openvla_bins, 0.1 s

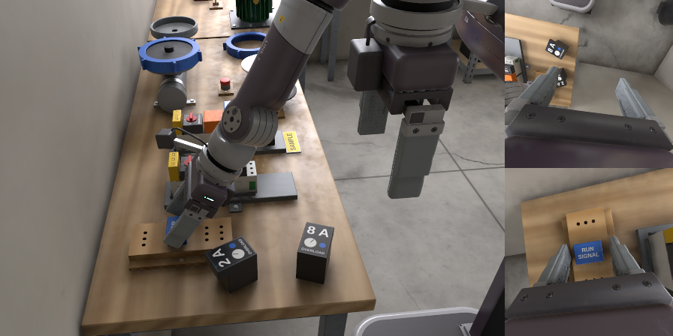R -127 91 760, -55 70 46, -9 -60 80, 64. L 134 -16 460, 3 78 62, 8 62 -78, 94. Base. Camera 590, -3 -78 -62

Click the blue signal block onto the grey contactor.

128 128 128 128 128 128 64 128 128 128 128 128 128 255 128 128 128
